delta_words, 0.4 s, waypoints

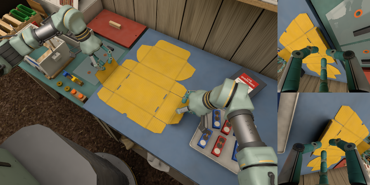R 151 647 268, -34 91 23, -76 -41 50, 27, tips 0 -15 143, 22 12 147, -21 12 147. L -197 646 498, 35 91 -23, -76 42 50, 27, tips 0 15 143, 22 -13 147, -22 -12 147. Base. Camera 1524, -5 88 47, 100 5 0

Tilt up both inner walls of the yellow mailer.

R right 11 down 11 near 8 tipleft 1 open 4t500493503i500500500m500500500 L left 11 down 11 away 8 tipaway 0 open 4t500507503i500500500m499500500 B500500500
